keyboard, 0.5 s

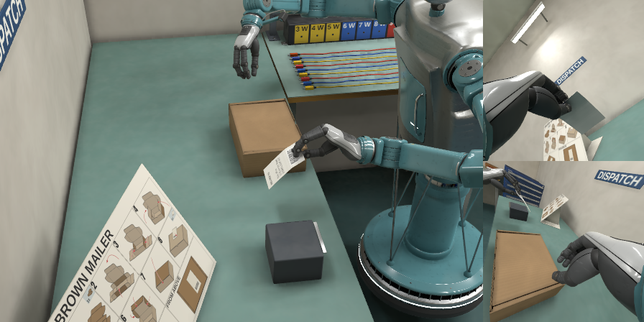R 16 812 1541, 12 93 -34, -59 -21 -78, 21, tips 15 29 124, 21 65 126, 4 65 125. L 126 799 1116, -90 43 -12, 42 90 6, 0, tips 15 -43 123, 21 -54 125, 4 -54 125. Base. Camera 1753, -1 59 81, 100 1 0

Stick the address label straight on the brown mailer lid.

R> a10 f19 s26 i23 q21 j7 x1 L> a24 f4 w124 q1
